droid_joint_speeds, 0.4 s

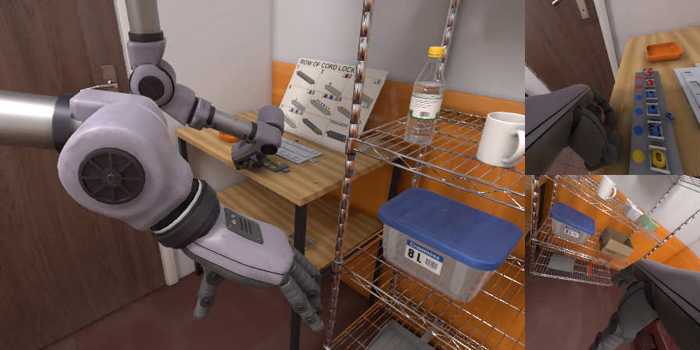R joints -58 0 137 0 -42 0, 167 -270 969, 0 0 -100, 100 0 0, 96, tips 15 -12 123, 26 105 124, 5 106 125, -16 106 122, -40 102 103. L joints -8 5 72 -26 -87 164, 260 431 800, 22 27 -94, 86 -50 6, 3, tips 16 -33 108, 22 -59 110, 5 -44 74, -11 -40 66, -27 -38 59. Torso joints 638. Base. Camera 131 -546 1273, 15 88 -45, 98 -17 -1

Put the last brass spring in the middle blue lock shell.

[0.00, 0.00, 0.00, 0.00, 0.00, 0.00, 0.00, 0.000, 0.000, 0.000, 0.000, 0.000, 0.000, 0.000, 0.000, 0.000, 0.000, 0.000, 0.000, 0.000, 0.000, 0.000, 0.00, 0.00, 0.00, 0.00, 0.00, 0.00, 1.00, 0.000, -0.019, 0.000, -0.001, 0.018, -0.002, 0.000, 0.000, 0.000, 0.000, 0.000, 0.000, 0.000, 0.000, 0.000, 0.000, 0.000, 0.000, 0.000]
